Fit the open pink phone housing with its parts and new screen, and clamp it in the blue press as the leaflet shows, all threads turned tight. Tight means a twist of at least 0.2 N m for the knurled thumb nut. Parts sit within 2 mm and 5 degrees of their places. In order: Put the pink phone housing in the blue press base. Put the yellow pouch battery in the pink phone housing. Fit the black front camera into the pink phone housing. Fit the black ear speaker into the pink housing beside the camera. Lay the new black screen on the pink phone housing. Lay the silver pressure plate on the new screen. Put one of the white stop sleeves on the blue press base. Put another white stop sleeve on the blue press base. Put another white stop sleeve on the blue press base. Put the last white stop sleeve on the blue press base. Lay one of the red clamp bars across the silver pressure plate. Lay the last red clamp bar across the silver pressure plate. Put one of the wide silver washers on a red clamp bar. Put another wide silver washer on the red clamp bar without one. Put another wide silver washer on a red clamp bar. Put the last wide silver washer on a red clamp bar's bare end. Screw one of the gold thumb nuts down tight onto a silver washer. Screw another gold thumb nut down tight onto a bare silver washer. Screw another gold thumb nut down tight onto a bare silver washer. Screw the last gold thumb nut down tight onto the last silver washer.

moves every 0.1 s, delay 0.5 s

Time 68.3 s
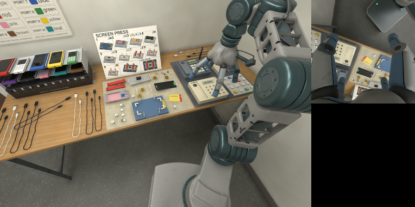C554 R566605363500600500401500514161t500407658i593500658m500593658r407500658e567549295

hold
B502500504
B507500514
B513500527
B519501541
R499500501 B524501553
R498500501 B529502561
B533502568
B535502572
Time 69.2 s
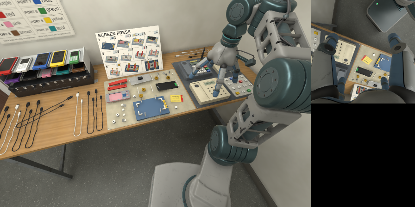C554 R566605363500600500401500514161t500407658i593500658m500593658r407500658e567549295

B536503574
B536503575
B535502571
B532502564
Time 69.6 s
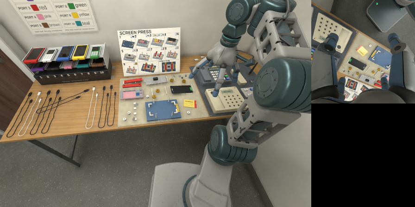C554 R565605363500600500401500514161t500407658i593500658m500593658r407500658e568549293

B528502558
B523501548
B517501534
B511501523
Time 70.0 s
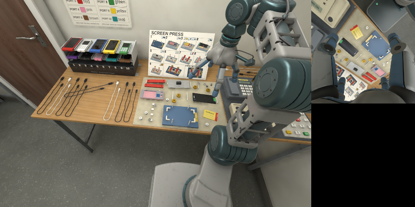C554 R565606363500600500401500514161t500407658i593500658m500593658r407500658e568549293

R501500499 B505500511
R501500499
hold
hold
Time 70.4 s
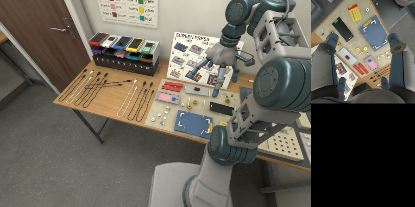C554 R565605363500600500401500514161t500407658i593500658m500593658r407500658e568549294

R500500500
hold
hold
hold
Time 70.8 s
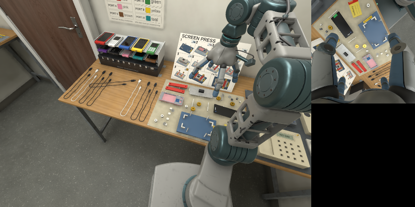C554 R566605363500600500401500514161t500407658i593500658m500593658r407500658e567549296

hold
R502502502500501501500
R509508507500504502500
R520516513499508504500e516501509
R533525518499513505500e526503511
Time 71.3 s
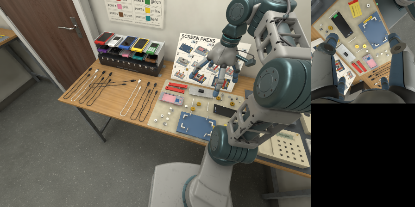C554 R566605363500600500401500514161t500407658i593500658m500593658r407500658e567549295

R546534520500516505500e532505513
R557542519501519504500e535508512
R566548514501520501500e537511510
R572550506501520498500e536513506
R571549497501518495500e532513502
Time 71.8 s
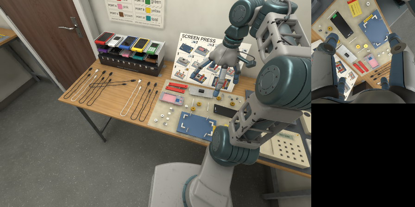C554 R570609366497600499402497519161t500407658i593500658m500593658r407500658e570549298

R562543490500515493500e526512499
R547532487499511493500e518510497
R529520490500506495500
R513509495
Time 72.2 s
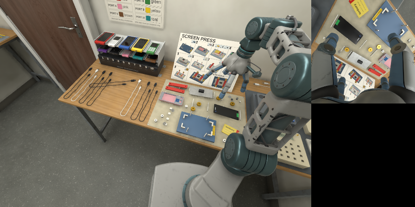C554 R591626373491600500410492544161t500407658i593500658m500593658r407500658e584553304

R503502499500501499500
hold
hold
hold
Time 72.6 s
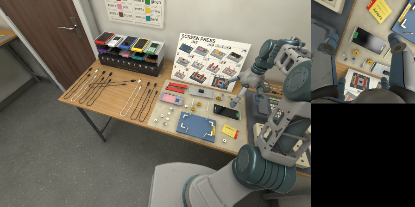C554 R617644370498600500421498562161t500407658i593500658m500593658r407500658e596558305

R501496503498500502500
R502494506495500504500
R504501509492500506500
R504511510490500508500
